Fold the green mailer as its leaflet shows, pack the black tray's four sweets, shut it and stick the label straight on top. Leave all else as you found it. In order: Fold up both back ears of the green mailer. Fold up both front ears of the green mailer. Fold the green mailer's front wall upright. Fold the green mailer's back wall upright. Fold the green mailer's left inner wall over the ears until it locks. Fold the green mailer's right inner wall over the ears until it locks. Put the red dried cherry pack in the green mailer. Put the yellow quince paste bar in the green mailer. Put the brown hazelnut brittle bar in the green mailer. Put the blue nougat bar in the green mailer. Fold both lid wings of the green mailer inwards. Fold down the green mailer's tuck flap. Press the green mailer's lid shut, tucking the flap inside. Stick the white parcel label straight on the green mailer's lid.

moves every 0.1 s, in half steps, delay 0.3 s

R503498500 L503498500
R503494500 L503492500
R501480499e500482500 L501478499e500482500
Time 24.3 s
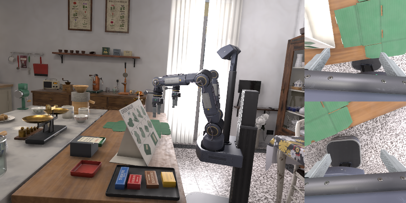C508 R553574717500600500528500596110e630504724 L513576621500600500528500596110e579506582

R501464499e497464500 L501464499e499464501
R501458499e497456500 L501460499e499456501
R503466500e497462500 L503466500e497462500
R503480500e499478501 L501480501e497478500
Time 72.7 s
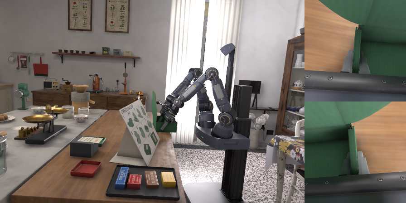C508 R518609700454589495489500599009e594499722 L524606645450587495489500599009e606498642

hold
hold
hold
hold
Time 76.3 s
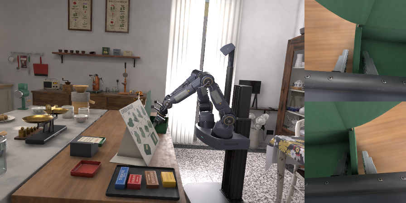C508 R511606694451587507514500599030e596503707 L504606639450586507514500599030e594508622

R550410527501468470500 L555412484494522475500
R525440562503458472500 L566436501496512470500
R510468592507454479515 L588458523496496470540
R503482607508454483500 L602474537497484475540
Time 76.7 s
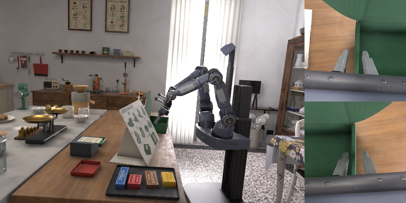C508 R522587696461592500499499600030e605494727 L515588636461591509523500597030e608502617

R499488609508454486500 L606484541499476476540
R497492613508452489500 L610488545499472476540
R497492610508454489500 L607490545499472479540
R497492610508454489500 L606490544499472479540
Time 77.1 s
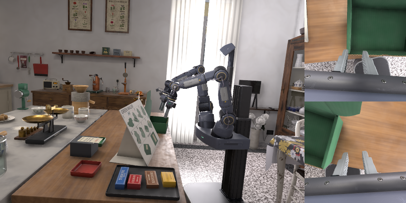C508 R522582717475597495465496593035e604493747 L535581642478598505514498599041e618497619

R496492612508454489500 L603490544500474477540
R497492610510454490500 L586492538499478482500
R497492610511454489500 L566494527499484484500
R496492609510454487500 L537496514500490492500
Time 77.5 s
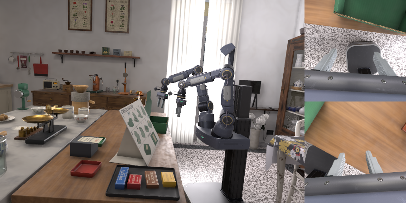C508 R521580742486599494434496575045e602495756 L558579652493600501493499600096e628494620

R496492609508454489500
R499492589507462493500e475512506
R499494566507472493500
R500496534504486496500
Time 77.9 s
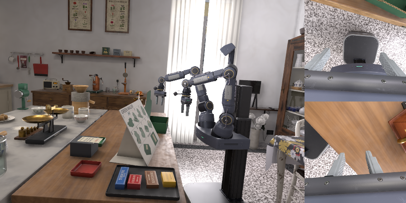C508 R520579766497600497412498548045e597497760 L566578656499600500484500599110e631493620

hold
hold
hold
hold
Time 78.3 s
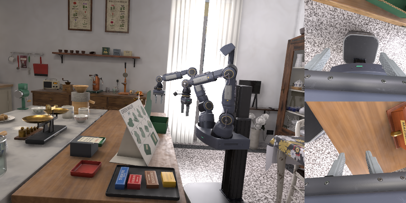C508 R520578776500600500407500536045e594499760 L566578656500600500485500599110e631494620

hold
B500502499
B501509495
B503518490
B504528485
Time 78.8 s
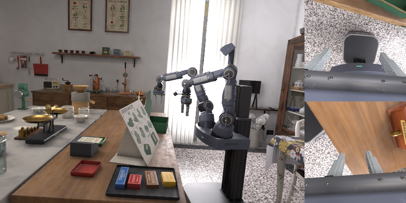C508 R520578776500600500407500537045e594499760 L566578656500600500485500599110e631494619

B505536480
B506543475
B508551471
B509557468
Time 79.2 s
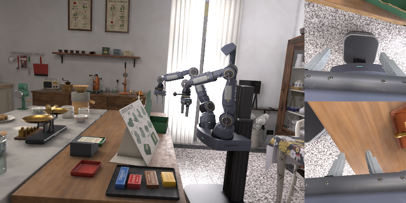C508 R524578770500600500409500541045e597499751 L565578648500600500489500599110e628494609

B510562465
B510565463
B510567461
B511567461
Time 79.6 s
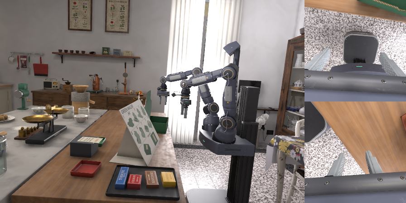C508 R531578757500600500413500549045e602499732 L560578632500600500498500600110e620494587

B511567462
B510564464
B510563464
B509557467
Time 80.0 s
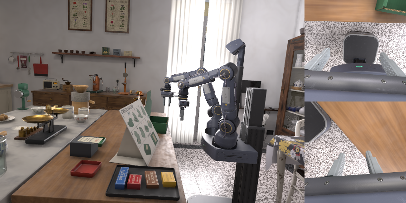C508 R539578740500600500419500559045e606499707 L553578613500600500510500599110e606494562

B508552471
B506544476
L504498504 B505538478
B504529483
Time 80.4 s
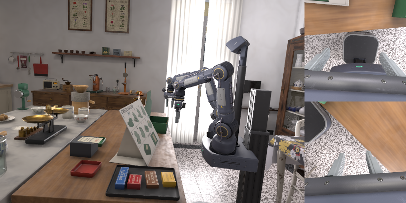C508 R543578725500600500426500567045e608499686 L545578597500600500520500598110e593494541

B503519489
B502511494
hold
hold
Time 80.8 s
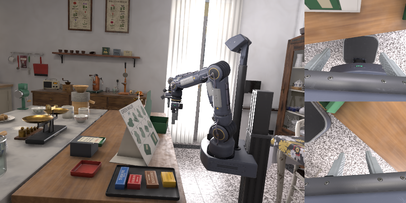C508 R545578718500600500429500571045e608499674 L540578590500600500525500597110e585494531

hold
hold
hold
L491498443500492500500
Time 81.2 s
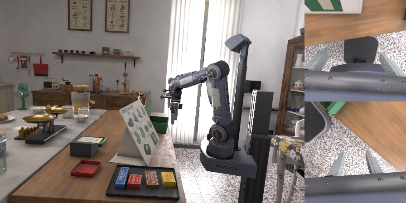C508 R546578718500600500430500571045e607499674 L540578590500600500526500597110e585494530

L482498388500484500500
L479496363500480500500
L477496367500482500500
L477498367500482500500
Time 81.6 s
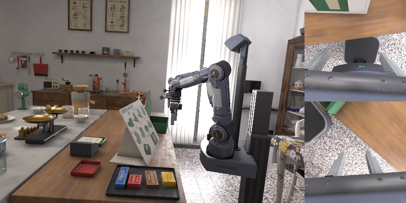C508 R546578718500600500430500571045e607499674 L538578578500600500520500598110e589494524

L479498368500482500500
L477498370499482501500
L479496368499480501500
L479496368499480499500
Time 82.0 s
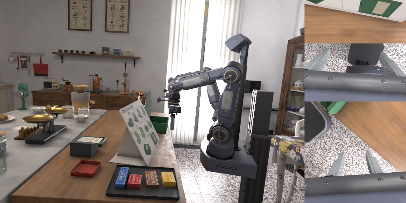C508 R546578718500600500430500571045e607499674 L533577549500600501506499600110e600495516

L477498370499482499500
L476498368499482501500
L477496370499482501500
L477494367499480501500
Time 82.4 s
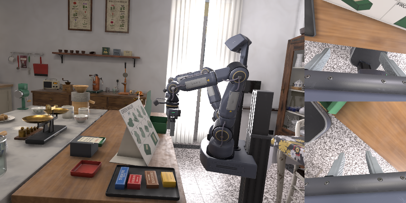C508 R546578717500600500430500571045e607499674 L528577520500600501492499600110e602495516

L479494371499482501500
L480492370497482500500
L482490374499482499500
L486490395500484500500
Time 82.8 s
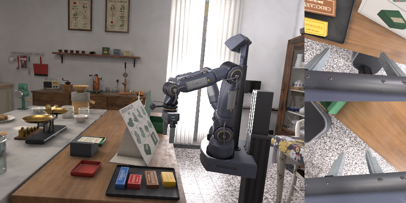C508 R546578717500600500430500571045e607499674 L523576492500600501478499597110e593495518

L490492419499488501500
L496494459
L499498487
hold
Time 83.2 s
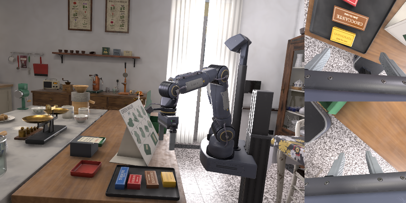C508 R545578717500600500430500571045e607499674 L519574469500600501467499594110e578499517

L501498501
hold
hold
L503498503
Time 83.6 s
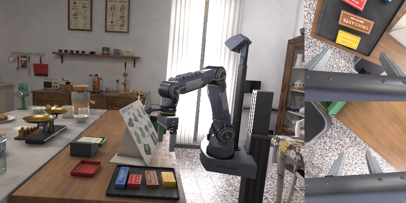C508 R546578717500600500430500571045e607499674 L519574467500600500466500594110e577500517

hold
hold
hold
L469520486500512500478
L436542470500522500500
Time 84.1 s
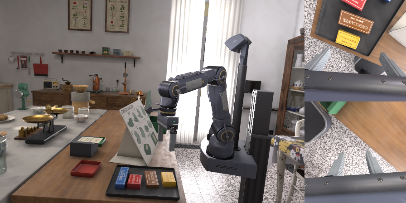C508 R546578717500600500430500571045e607499674 L519574467500600500466500594110e577499517

L424552463500528500500
L425550462500528500500
L426548463499528501500
L429546466500526503500
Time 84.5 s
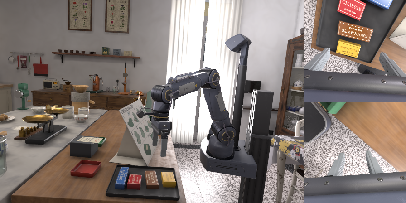C508 R545578717500600500430500571045e607499674 L508581462501600500479500598108e564507514

L441538472500522503500
L456528479499516501500
L479512490499508501500
hold
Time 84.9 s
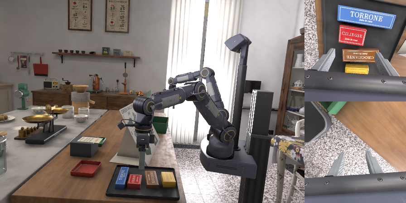C508 R545578717500600500430500571045e607499674 L492592455500600501499499600088e550523507

L503496500
L503498500500500500500
hold
hold
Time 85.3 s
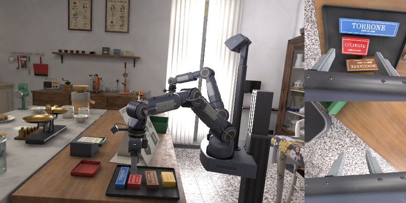C508 R546578717500600500430500571045e607499674 L489594453500600500502500600088e548527505

L501522501
L501548501
L503558500
L503552500
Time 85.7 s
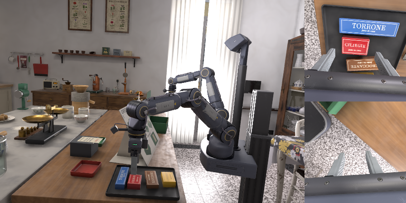C508 R546578717500600500430500571045e607499674 L489596453500600500502500600088e547527505

L503534500
L501518501499500501497
L501506501
L501500501
